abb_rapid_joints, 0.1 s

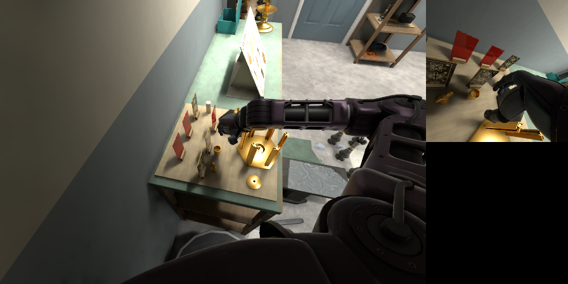R joints 68 66 -89 127 44 -59 54, 433 -181 136, -4 -3 -100, 95 32 -5, 41, tips 13 12 104, 20 66 105, 5 66 105, -8 34 55, -18 33 50. Torso joints 714. Base. Head -18 56. Camera 117 -25 623, 53 -17 -83, -31 -95 0
MoveAbsJ [68.2,66.0,-88.6,127.4,43.9,-58.5,53.9], vmax, fine, tool0;
g_MoveTo 41.2;
Set_thumb [12.6,12.3,104.5];
Set_index [20.1,65.8,105.4];
Set_middle [5.3,66.4,105.3];
Set_ring [-8.2,33.7,55.2];
Set_little [-18.1,32.9,49.7];
Set_torso [714.4];
Set_base [0.0,0.0,0.0];
Set_head [-17.9,56.1];

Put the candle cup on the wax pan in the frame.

MoveAbsJ [61.6,58.2,-88.0,126.4,29.8,-67.7,73.0], vmax, fine, tool0;
g_MoveTo 41.0;
Set_thumb [12.6,12.2,104.5];
Set_index [20.1,66.4,105.4];
Set_middle [5.3,66.0,105.3];
Set_ring [-8.3,33.7,55.1];
Set_little [-18.0,32.9,49.6];
Set_head [-17.8,56.1];
